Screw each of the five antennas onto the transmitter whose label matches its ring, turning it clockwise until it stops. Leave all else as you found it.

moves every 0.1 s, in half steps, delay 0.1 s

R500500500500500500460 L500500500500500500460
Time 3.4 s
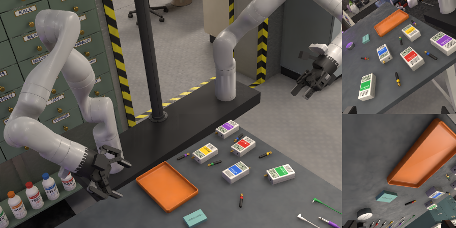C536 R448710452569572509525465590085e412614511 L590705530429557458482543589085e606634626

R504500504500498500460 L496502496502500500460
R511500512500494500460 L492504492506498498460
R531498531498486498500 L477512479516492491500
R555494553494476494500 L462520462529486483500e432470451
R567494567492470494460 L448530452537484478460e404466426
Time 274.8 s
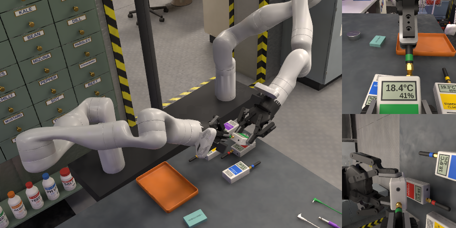C536 R523711493563558552448581472008e394671452 L539722503433549444436500577044e614647615

R502500502542540536500
R500500502544542536500
R500500500544542536500 L498498498
R500500500544542538500
R502500500544544538500
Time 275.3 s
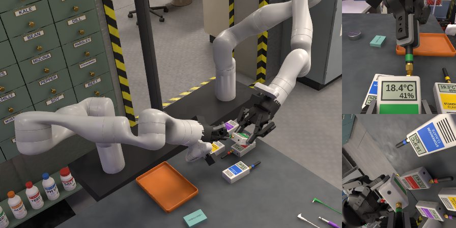C536 R523711493563558552423558528008e395659458 L539722503433549443435500576044e615647615

R502500502546544538500
R500500502546542538500
R500500502544542538500
R502500502544544538500
R502502502546544538500
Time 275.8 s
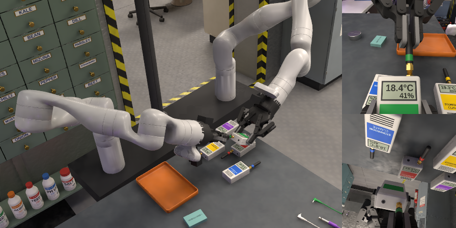C536 R523710493563558552433506574008e397647466 L539722503433549443435500576044e615647615

R502502500544542538500
R502500500544540536500
R502500502544542536500
R500500502542540536500
R500500502540538534500
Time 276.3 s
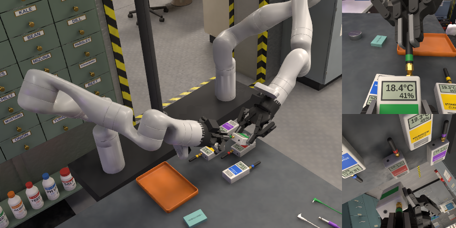C536 R523711493563558552475452584008e402638474 L540722503434549443435500576044e614647615

R502502500540538534500
R502502500540538534500e528466535
R502500502538538534500e526468535
R502500502536538534500e521474529
R500500500538536532500e521480523
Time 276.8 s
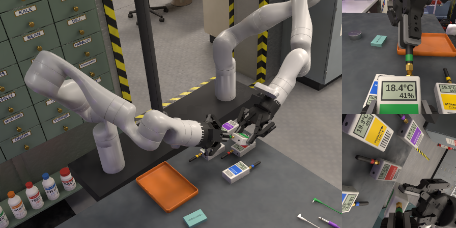C536 R523710493563558552524423559008e408631481 L540722503434549443435500576044e615647615

R500502500537534530500e519482521
R502502500536536532500e519484521
R502502502536536532500e519484521
R500502500535534530500
R500502500535534530500
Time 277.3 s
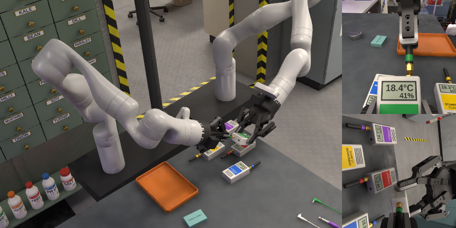C536 R523711493563558552561422514008e413627486 L540722503434549443435500576044e614647615

R502500500535534530500
R502502502538536532500e535480530
R500502500540538534500e550474544
R500500502540538536500e554476545
R502502500540538536500e554480543
